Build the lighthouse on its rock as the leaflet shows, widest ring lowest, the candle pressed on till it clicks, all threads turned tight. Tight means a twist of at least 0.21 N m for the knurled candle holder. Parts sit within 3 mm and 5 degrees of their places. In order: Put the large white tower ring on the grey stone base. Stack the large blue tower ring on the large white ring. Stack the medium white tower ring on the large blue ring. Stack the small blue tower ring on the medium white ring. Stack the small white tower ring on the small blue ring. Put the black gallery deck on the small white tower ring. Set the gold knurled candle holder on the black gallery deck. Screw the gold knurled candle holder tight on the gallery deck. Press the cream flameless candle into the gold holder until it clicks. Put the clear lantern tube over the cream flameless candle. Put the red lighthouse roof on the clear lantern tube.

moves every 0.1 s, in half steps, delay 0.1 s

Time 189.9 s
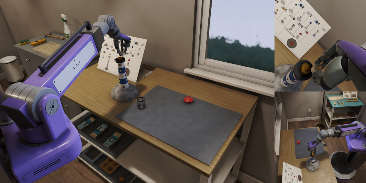C532 R470617539500600500554500584018t515530621i524563623m506562622r492528564l483531556e448573492

R503500495
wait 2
R501498498
hold
R496498500501500498500
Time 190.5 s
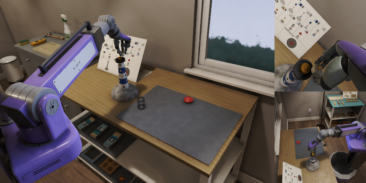C532 R470617539500600500554500584018t515530621i524563623m506562622r492528564l483531556e448573492

R492498503
R489498503501500498500
R489500503501500498500
R489500503501500498500
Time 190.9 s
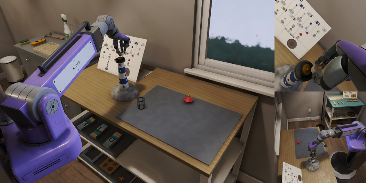C532 R469618540501600500554499584018t515530621i524563623m506562622r492528564l483531556e446573492

R489500503502500496500
R490500502
R492502503
R492504503501500498500
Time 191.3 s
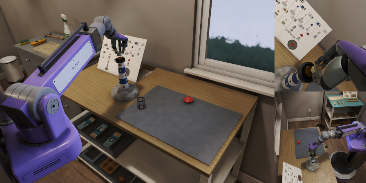C532 R467618541503600501554498584018t515530621i524563623m506562622r492528564l483531556e444574492

R495508502
R498510499
R501508498
R502508496
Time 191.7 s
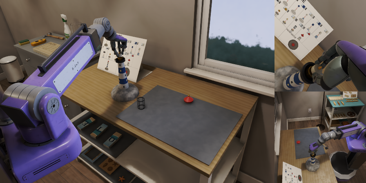C532 R466620542504600501554497584018t515530621i524563623m506562622r492528564l483531556e443576493

R502508496
R499506497
R499504497
R501506498
